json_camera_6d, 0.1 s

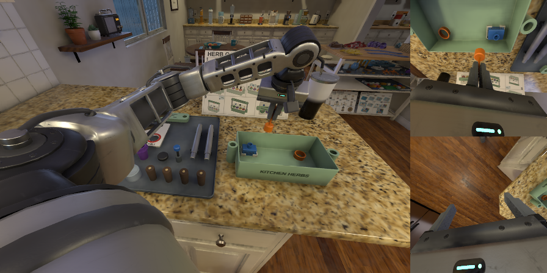R 466 127 3, 0 76 64, -69 -46 55, 110. L 208 -66 492, 12 52 85, -93 -24 27, 5. Base. Head 46 40. Camera 439, 0 -77 -64
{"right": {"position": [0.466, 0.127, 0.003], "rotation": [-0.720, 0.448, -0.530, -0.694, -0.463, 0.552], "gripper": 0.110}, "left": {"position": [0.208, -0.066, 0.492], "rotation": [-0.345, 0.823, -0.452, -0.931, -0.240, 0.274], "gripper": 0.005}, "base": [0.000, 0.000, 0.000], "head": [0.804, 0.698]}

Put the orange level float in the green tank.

{"right": {"position": [0.466, 0.127, 0.003], "rotation": [-0.720, 0.447, -0.530, -0.694, -0.464, 0.551], "gripper": 0.110}, "left": {"position": [0.261, -0.057, 0.485], "rotation": [-0.346, 0.823, -0.450, -0.930, -0.236, 0.283], "gripper": 0.000}, "base": [0.000, 0.000, 0.000], "head": [0.804, 0.698]}
